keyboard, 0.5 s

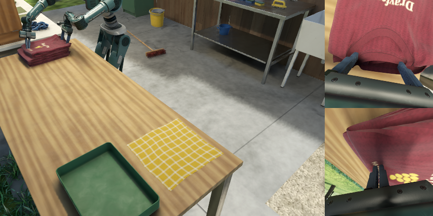R -1068 842 1828, -2 86 -52, 76 35 55, 4. L -823 846 1975, -33 90 -28, -63 1 77, 106. Base. Camera 926, 0 62 78, 100 0 0

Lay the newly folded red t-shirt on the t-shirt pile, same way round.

R> z3 L> d26 r8 w21 i3 l3
